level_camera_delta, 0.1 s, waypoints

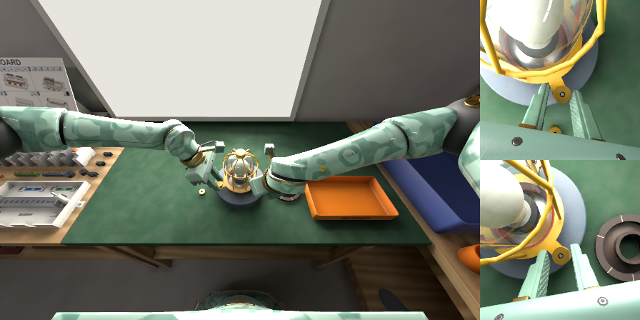R 68 457 285, -15 90 42, 93 -2 37, 29. L -75 459 298, 42 90 -6, -15 0 -99, 29. Base. Head 0 49. Camera 527, 0 75 66, 100 0 0

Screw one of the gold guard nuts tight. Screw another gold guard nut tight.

R501501499499440499500 L500499499501439500500 B500500500 E499500
